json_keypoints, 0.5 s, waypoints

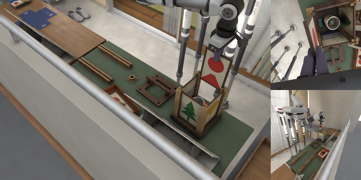R 547 236 363, 0 -1 -100, 100 -10 0, 4. Base. Camera 1307 488 1060, -47 -44 -76, -64 76 -5
{"arm": {"points": [547.3, 237.6, 482.7, 534.9, 237.5, 362.7, 558.6, 235.1, 362.7]}, "base": [0.0, 0.0, 0.000]}

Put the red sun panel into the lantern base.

{"arm": {"points": [546.3, 237.1, 383.6, 535.7, 238.0, 263.7, 555.7, 235.9, 263.6]}, "base": [-0.1, 0.1, 0.000]}
